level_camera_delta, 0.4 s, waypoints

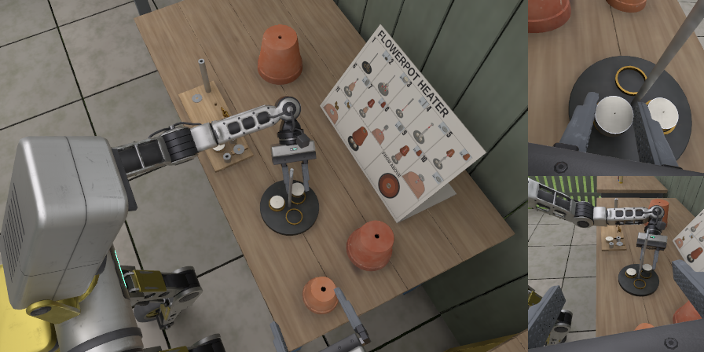R 51 735 108, -31 35 88, 88 -25 41, 110. L 57 1025 470, 12 62 -78, -99 1 -15, 37. Base. Camera 1079, -3 90 44, 100 3 0

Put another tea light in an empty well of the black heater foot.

L500517493500500500496 B500500500
